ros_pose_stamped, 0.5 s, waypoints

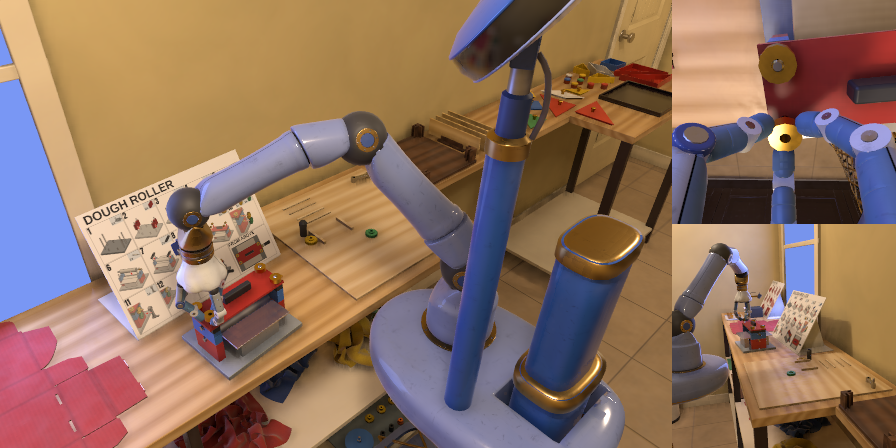R 356 426 141, 0 0 -100, -49 -87 0, 20, tips 0 -17 146, 16 9 146, -16 9 146. Base. Camera -398 739 909, 62 -53 -58, -65 -76 -1
pose: {position: {x: 0.3555, y: 0.4259, z: 0.1414}, orientation: {x: -0.967, y: 0.253, z: 0.000, w: 0.000}}
gripper: {position: 0.0200}
thumb: {thumb_x: 0.0000, thumb_y: -0.0170, thumb_z: 0.1456}
index: {index_x: 0.0160, index_y: 0.0093, index_z: 0.1460}
middle: {middle_x: -0.0162, middle_y: 0.0090, middle_z: 0.1457}
base: {forward: 0.0000, left: 0.0000, turn_left: 0.000}

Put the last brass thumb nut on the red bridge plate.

pose: {position: {x: 0.3551, y: 0.4256, z: 0.1338}, orientation: {x: -0.966, y: 0.257, z: 0.002, w: 0.001}}
gripper: {position: 0.0055}
thumb: {thumb_x: 0.0000, thumb_y: -0.0096, thumb_z: 0.1421}
index: {index_x: 0.0061, index_y: 0.0040, index_z: 0.1409}
middle: {middle_x: -0.0078, middle_y: 0.0046, middle_z: 0.1414}
base: {forward: 0.0000, left: -0.0002, turn_left: 0.000}
